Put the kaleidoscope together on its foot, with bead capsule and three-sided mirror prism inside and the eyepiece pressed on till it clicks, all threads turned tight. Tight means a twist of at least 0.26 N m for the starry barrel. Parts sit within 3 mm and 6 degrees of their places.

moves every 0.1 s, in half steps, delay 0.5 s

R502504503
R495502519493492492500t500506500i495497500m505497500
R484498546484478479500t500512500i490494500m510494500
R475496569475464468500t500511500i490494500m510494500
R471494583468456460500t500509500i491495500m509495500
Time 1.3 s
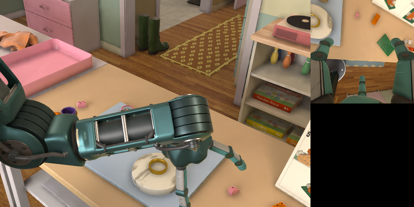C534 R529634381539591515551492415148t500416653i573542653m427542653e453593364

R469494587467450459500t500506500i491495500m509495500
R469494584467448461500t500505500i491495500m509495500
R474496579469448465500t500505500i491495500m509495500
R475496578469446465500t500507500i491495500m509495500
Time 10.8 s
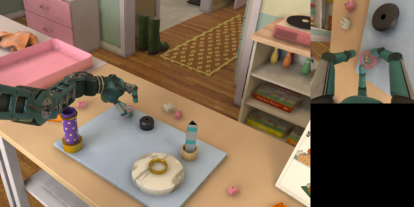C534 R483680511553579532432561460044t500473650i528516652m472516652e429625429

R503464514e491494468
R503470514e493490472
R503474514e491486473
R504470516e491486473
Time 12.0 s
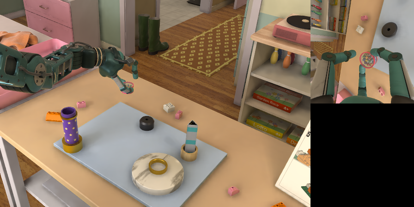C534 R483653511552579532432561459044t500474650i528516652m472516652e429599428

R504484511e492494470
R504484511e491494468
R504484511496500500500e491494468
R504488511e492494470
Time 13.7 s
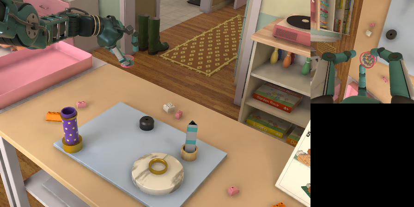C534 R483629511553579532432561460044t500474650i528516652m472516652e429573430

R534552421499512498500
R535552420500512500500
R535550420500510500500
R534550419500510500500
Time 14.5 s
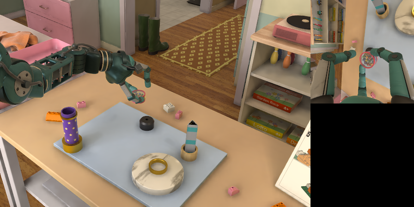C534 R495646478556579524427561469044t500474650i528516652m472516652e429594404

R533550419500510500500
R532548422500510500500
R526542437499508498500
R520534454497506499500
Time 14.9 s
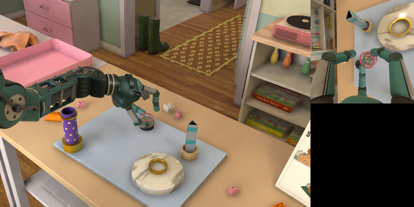C534 R502656457558579519425561476044t500474650i528516652m472516652e429600390

R511522475498504501500
hold
hold
R503508505
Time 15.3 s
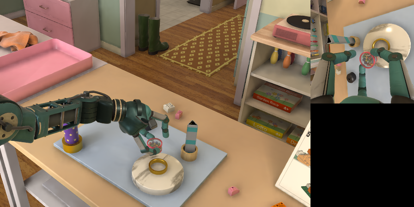C534 R509665439559579515423561481044t500474650i528516652m472516652e428601383

hold
hold
hold
R504508502
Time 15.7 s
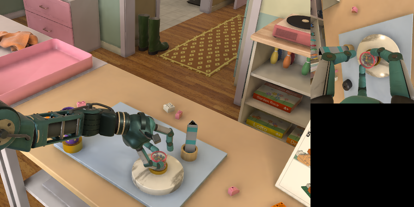C534 R510667433560579514423561483044t500474650i528516652m472516652e428602382

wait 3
R502512503
R502516503
R502518503
R502520503
R502522503
R503522505
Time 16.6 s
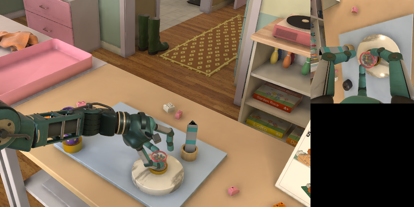C534 R511667433560579514423561483044t500474650i528516652m472516652e428602382

R505522504
R505520504
R504520502
R502518503
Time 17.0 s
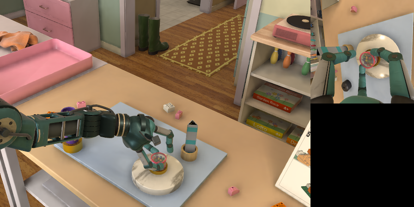C534 R511669433560579514423561482044t500474650i528516652m472516652e429601383

hold
hold
hold
hold
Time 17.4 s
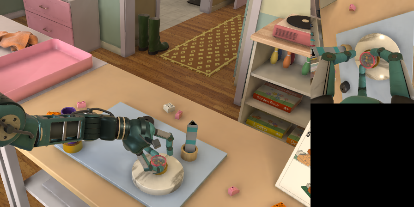C534 R511671433560579514423561483044t500474650i528516652m472516652e430601384

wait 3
Rt500499500i491495497m509495497
R502512503500502500500t500492502i499499499m501499499
Rt500484502i508505500m492505500
R503506505t500482503i512507501m488507501
R502482503500498500500t500488501i513507501m487507501
R500452504500494500500i508505501
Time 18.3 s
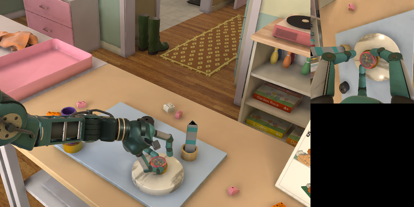C534 R510672433560579514423561483044t500474650i528516652m472516652e431601385

R486426508500486500500i503502500m497502500
R469416515502480499500
R448426525501476497500i499500500m501499500
R428444536499476498500
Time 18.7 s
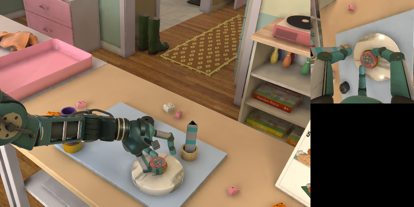C534 R510671433560579513423561483066t500457652i535520652m465520652e429601383

R416466543500478500500
R411482546500478500500
R408490545500478500500
R407490543500478500500
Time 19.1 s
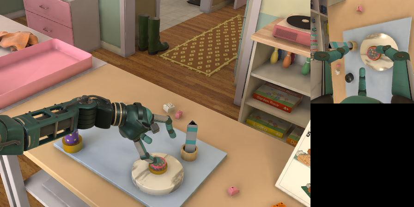C534 R507657435558579519424561477076t500455652i540523653m459523653e422603374

R407490543500476500500
R408490545500476500500
R408490545501478502500
R410490544499478503500
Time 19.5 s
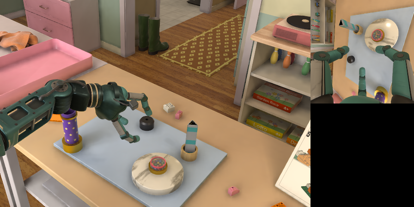C534 R489647443555579529430562464075t500454652i540523653m460523653e416604367

R409494542498476501500
R412498543500478500500
R430508535501482502500
R452518525501486502500
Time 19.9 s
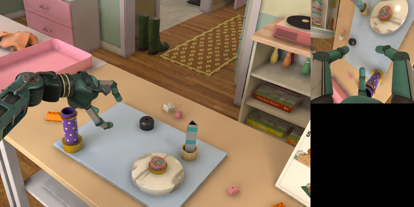C534 R466643453549578538439562451075t500454652i540523653m460523653e415604362

R476516514
hold
R500506504
hold
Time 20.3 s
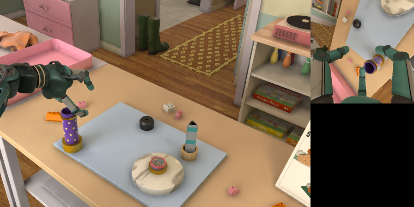C534 R446641462542578546447562442075t500454652i540523653m460523653e415604364

R500508504
R500524504498498501500
R502542503
R502552503
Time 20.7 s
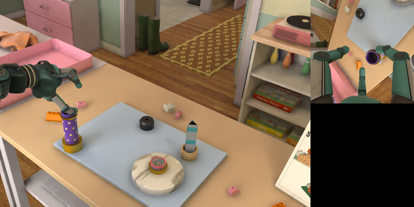C534 R441643464540578548450562440075t500454652i540523653m460523653e415604365

R501552502t500503500i497499500m503499500
R499548503t500508500i493496500m507496500
R499542503t500512500i489494500m511494500
R499528503t500512500i489494500m511494500
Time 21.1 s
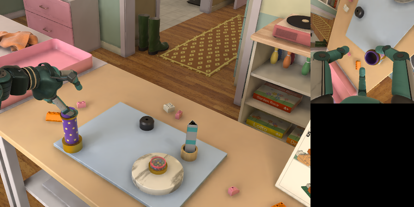C534 R441647464539579547450561439075t500454652i540523653m460523653e415604365

Rt500502499i498499499m502499499
Rt500507498i491495497m509495497
R502504503t500511496i485491494m515491494
Rt500516495i480488492m520489492
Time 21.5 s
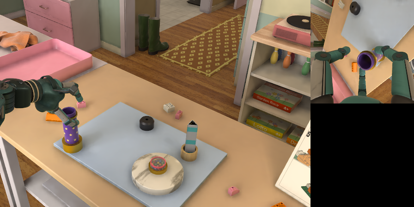C534 R441655464539579548450561439066t500459652i536521653m464521653e415604366

hold
Rt500506499
Rm518490493
Rt500504499i481490493
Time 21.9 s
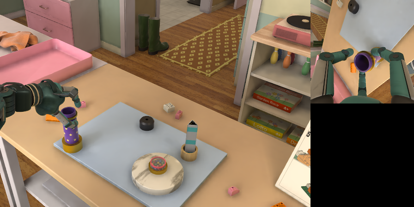C534 R441657464539579548450561439045t500471651i528516652m472516651e415604367

hold
R502500503i481490492m519490492
R505476502500502500500i481490492m519490492
R514448497500508500500i481490492m519490492
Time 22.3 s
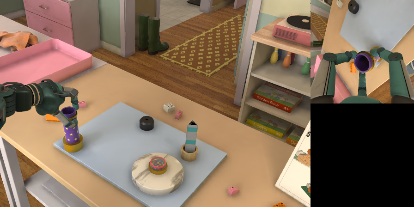C534 R441657464539579548450561439040t500477649i527516651m473516651e415604367

R540438485500514500500i481490492m519490492
R566442474498516501500i481490492m519491492
R587462467498518501500i481491492m519491492
R597480464499518498500i481491492m519491492
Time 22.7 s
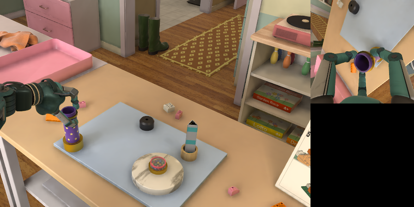C534 R441656464539579547450561439040t500477650i527516652m473516651e415604367

R599492460499518498500i481491492m519491492
R599494460501518497500i480491492m519491492
R602496461501520497500i480491492m519491492
R600496462500520500500i480491492m519491492
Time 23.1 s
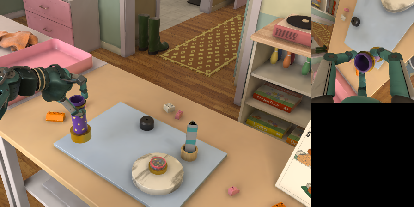C534 R454642458544579542443561445040t500477650i527516652m473516651e415604363

R600494462500518500500i480491492m519491492
R600496462499518498500i480491492m519492492
R600500462499520498500i480492492m519492492
R594504463500518500500i480492492m520492492
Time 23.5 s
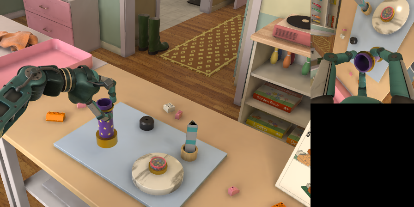C534 R476640449550579536436561454040t500477650i527516652m473516651e414604363

R576514471500514500500i480492492m520492493
R554522481499512498500i480492492m520492493
R527520491i480492492m520492493
Ri480492492m520492492
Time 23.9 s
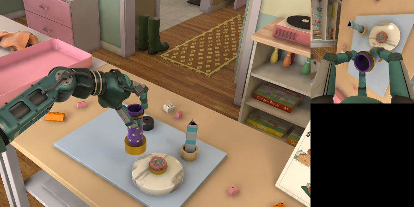C534 R498638440554579529430561463040t500477650i527516652m473516651e417604368

Ri480492492m520493492
Ri480493492m519493492
Ri480493492m519493492
R499512503499500503500i480493492m519493492
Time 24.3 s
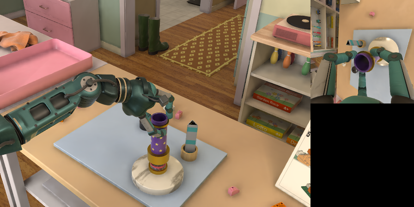C534 R510640434556579524427561468040t500477650i527516652m473515652e421604371

R499516503498500505500i480493492m519493492
R499516503i480493492m520493492
R499516503499502503500i480493492m520494492
R499518503i479493492m520494492
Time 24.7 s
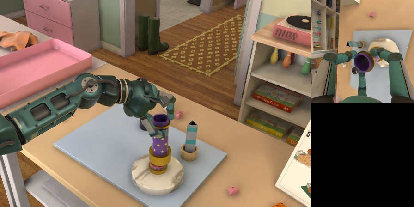C534 R510640434556579524428561468040t500477650i527516652m473515652e421604371

R500518504i479493492m520494493
R500518504t500503499i479493492m520494493
R500518504i479494492m520494492
R500518504i480494492m520494492
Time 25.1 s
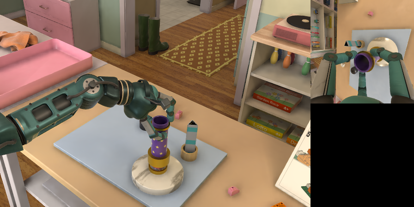C534 R510642434555580524426559468040t500477650i527516652m473515652e421604372

R500520504i480494492m520494492
R500520504i480494492m520494492
R500518504i479494492m520494492
R500518504i480494492m520494492
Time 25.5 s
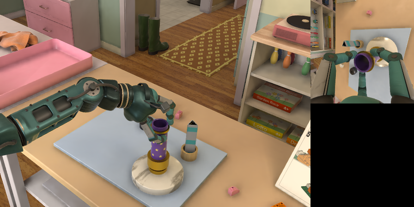C534 R510645434554581523426559469040t500477650i527516652m473515652e422604372

R500506504i480494493m520494493
Ri480494493m519495493
Ri479494492m520494492
Ri479494492m521494492
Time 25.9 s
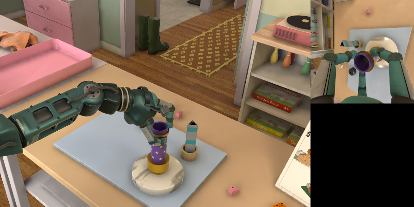C534 R510647434554581523426559469040t500477650i527516652m473515651e422604372

Ri479494492m521494492
Ri479494492m521494492
R500508504t500502499i483494494m517494494
Rt500501500i492498498m508498498
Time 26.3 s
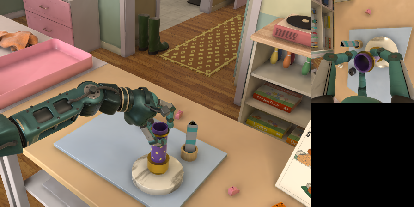C534 R510647434554581523426559469040t500477650i527516652m473515652e422604372

Rt500499500i501500500m499500500
Rt500499500
R502508503501500502500t500498500i501501500m499501500
R502514503494502515500t500497500i501501500m499501500
R504522502486502528500t500494500i503502500m496502500
R504528502481500540500t500486502i508505500m490506500
R503530505479500549500t500495502i501500500m496502500
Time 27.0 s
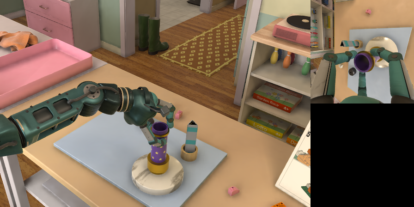C534 R510647434554581523426559469042t500476650i528516652m473516652e422604372

R503530505480500550500t500498501i498499500m501499500
R503530505479500549500t500501500m505497500
R503530505479500549500t500500501
R506530506480502550500m501500500
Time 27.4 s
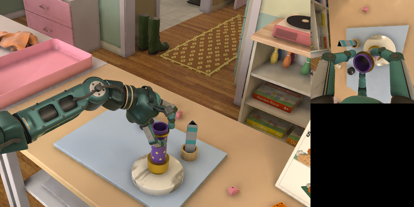C534 R510648434546587519420550467048t500472650i530517652m470517652e425603375

R508530507481502548500t500503500i496498500m504498500
R511530507482500542500t500505500
R508524507488500527500t500505500i496498500
Rt500504500i496498500m503498500
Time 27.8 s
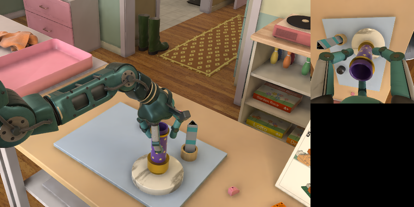C534 R509654433513599505408514462055t500466652i531518652m468519652e438599385

Rt500505500i496498500m503498500
R505508504500504500500t500505500i496498500m503498500
R505512504500522500500t500499500i501501500m504498500
R506516503500546500500t500506498i494496498m506497498
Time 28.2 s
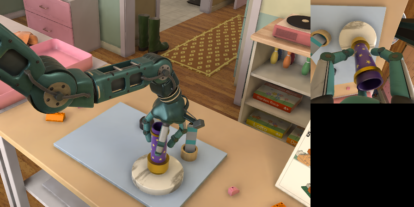C534 R509659433476596490411474463047t500469652i528516652m472516652e459584399

R505516502498574501500t500512495i485491494m513492495
R504512500498596501500t500519492i477487489m520488490
R503512501498608501500
R503512501500612500500
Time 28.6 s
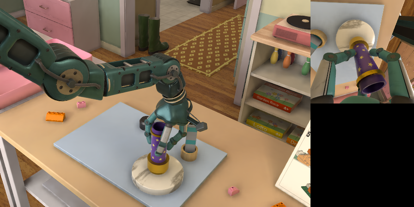C534 R509660433473596490410472466042t500472653i525515653m474515652e460584399

R501510502498612501500
R502510503498610501500
R500512504499610503500
R501510506501612502500
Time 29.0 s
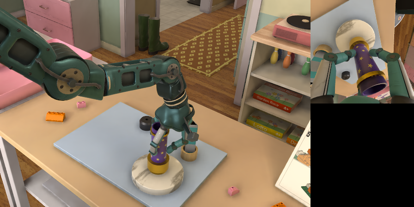C534 R509660433472596507407471521038t500474652i524514652m476514652e459584399

R501510506501610502500
R500510509500610500500
R501510511499610503500
R503510510501610502500
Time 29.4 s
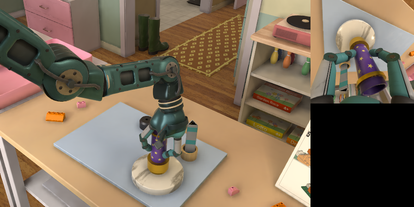C534 R509661432486596525452472583038t500474652i524514652m476514652e459584399

R504510511501610502500
R504510511500610500500
R507510512500610500500
R507510512502610499500
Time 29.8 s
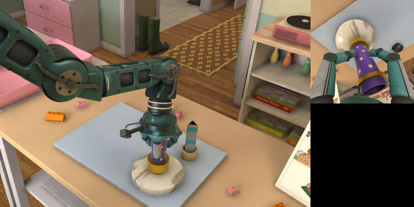C534 R508661432507596528519471594038t500474652i524514652m476514652e459584399

R509510511502610499500
R510510510501610502500
R510510510501610502500
R512510509500610500500
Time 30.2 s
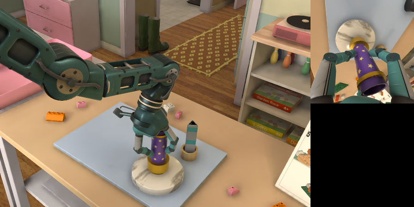C534 R507661433526596512587471541038t500474652i524514652m476514652e459584399

R512510509499610498500
R513510506499612498500
R513510506502612499500
R512510505502610499500
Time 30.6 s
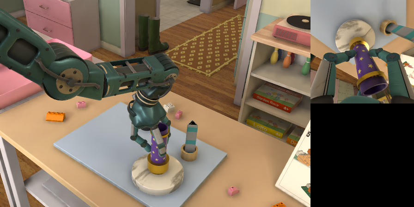C534 R507661433526596489589472465038t500474652i524514652m476514652e460583399

R511510503499608498500
R511510503497608499500
R511510503498594501500
R508510502500574500500
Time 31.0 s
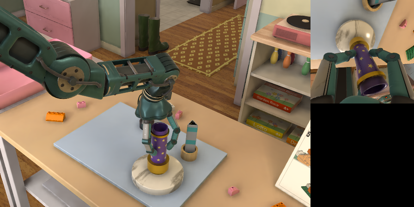C534 R508661434510596473534472410038t500474652i524514652m476514652e460583399

R508510502499544498500
R506510503497516499500t500516494i479487489m520489490
hold
hold
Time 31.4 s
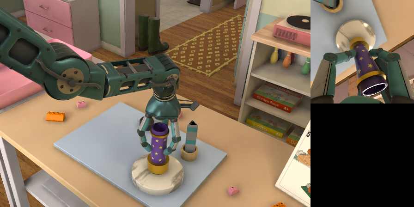C534 R508661434490596474468472410038t500474652i524514652m476514652e460583399

R506510506500500500500t500510497i487492495m513493495
R506510506500502500500t500502499i498499499m502499499
Rt500499500i501500500m499500500
R506510506500496500500t500499500i501501500m499501500
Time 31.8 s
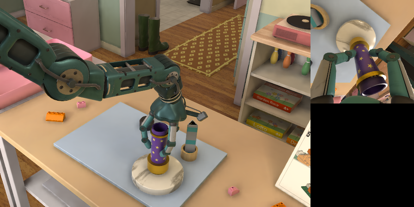C534 R509661434482596479438472426038t500474652i524514652m476514652e460584399

R504510507500474500500t500498500i501501500m499501500
R504510507498448501500t500498500i502501500m498501500
R502508508498420501500t500494500i504502500m496503500
R502508508501402502500t500494500
